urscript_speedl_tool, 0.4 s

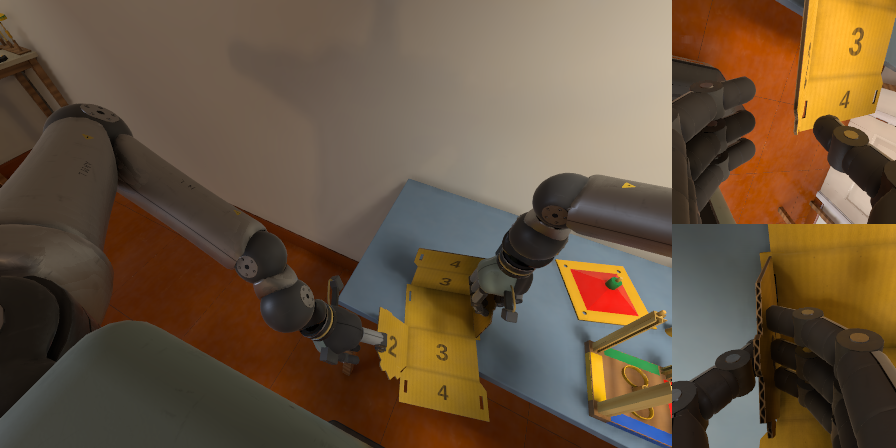R 317 610 294, 2 100 1, -98 1 20, 0, tips 0 -17 143, 23 -3 145, 0 -3 145, -23 -3 145. L 58 609 198, 55 84 2, 83 -54 -16, 38, tips 0 29 145, 23 -27 147, 0 -27 147, -23 -26 147. Base. Camera 703, 0 77 64, 100 0 0

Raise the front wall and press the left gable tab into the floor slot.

speedl(in_tool([0.000, 0.000, 0.000, 0.00, 0.00, 0.00]), a=5) # right
rq_move(255) # right
set_thumb([0.000, 0.000, 0.000]) # right
set_index([0.000, 0.000, 0.000]) # right
set_middle([0.000, 0.000, 0.000]) # right
set_ring([0.000, 0.000, 0.000]) # right
speedl(in_tool([-0.018, 0.028, 0.098, -0.02, 0.27, 0.01]), a=5) # left
rq_move(213) # left
set_thumb([0.000, -0.011, 0.000]) # left
set_index([0.000, 0.012, 0.000]) # left
set_middle([0.000, 0.014, 0.000]) # left
set_ring([0.000, 0.012, 0.000]) # left
set_base([0.000, 0.000, 0.000])
